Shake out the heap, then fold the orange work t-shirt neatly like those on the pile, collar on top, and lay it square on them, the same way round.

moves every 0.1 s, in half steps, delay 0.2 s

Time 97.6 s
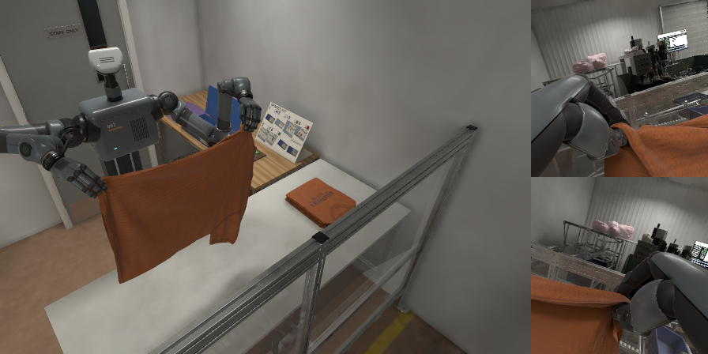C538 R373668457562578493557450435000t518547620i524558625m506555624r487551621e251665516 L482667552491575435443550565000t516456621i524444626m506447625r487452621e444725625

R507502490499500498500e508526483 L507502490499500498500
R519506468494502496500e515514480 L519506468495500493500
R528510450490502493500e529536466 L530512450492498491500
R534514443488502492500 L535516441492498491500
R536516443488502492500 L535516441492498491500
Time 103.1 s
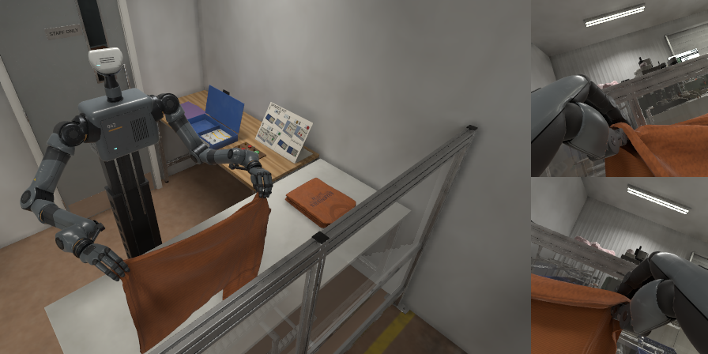C538 R389725425572561468542424450000t518547620i524558625m506555624r487551621e279729512 L498725519513559420458576549000t516457621i524444626m506447625r487452621e421747625

R487516515503500501500 L488518516503500503500
R472534532503500503500 L473534534506500504500
R466542541504500505500 L466540541504500505500e462524532
R464538542503498503500 L464538542503500503500e460522533
R465538539505498502500 L465540539503500503500e462520534
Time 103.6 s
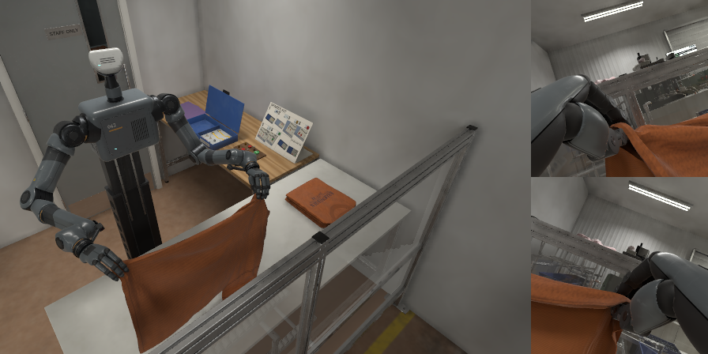C538 R385730429571563469543426449000t518547620i524558625m506555624r487551621e276731515 L494730523512561422456574551000t516456621i524444626m506447625r487452621e418749628

R468542536506500504500 L468542536506500504500
R470544535506500504500 L470542535506502504500
R469542538504500505500 L470542537504502505500
R468540540504500505500 L469542540504500505500
R468540540504500505500 L468540540504500505500
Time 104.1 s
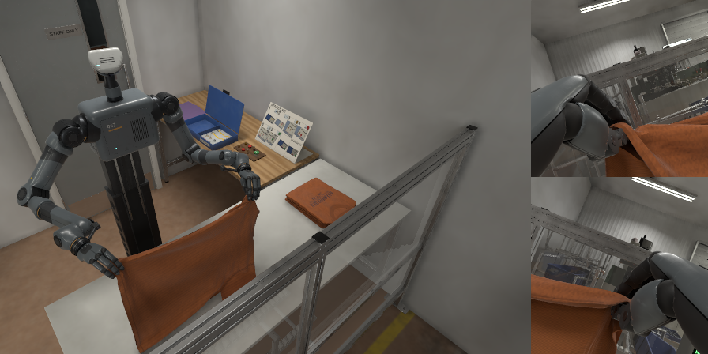C538 R375742440569567472546430446000t518547620i524558625m506555624r487551621e265735526 L484742534509565424454570554000t516456621i524444626m506447625r487452621e406755640

R467540539506500504500 L467540539504500505500
R468542536 L468542536504500505500
R468544536506500504500 L468542536506500504500
R469542538 L468542536
R469540538504498505500 L467542539503502503500e462498534
